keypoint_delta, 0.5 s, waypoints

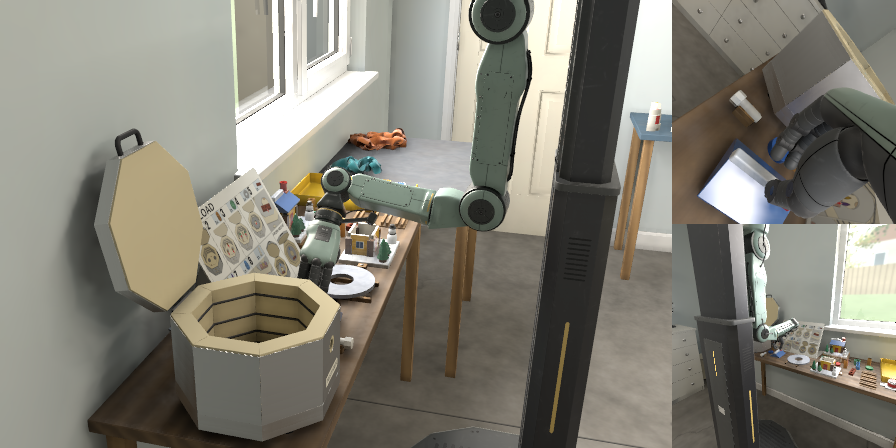R -33 770 1463, -19 98 -8, -16 -10 -98, 23, tips 19 35 149, 31 77 150, 8 77 150, -13 49 79. Base. Camera 846, 0 38 93, 100 -1 0

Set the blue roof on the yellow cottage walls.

R500523500500501505498500496t500500500r500500500 B500500500
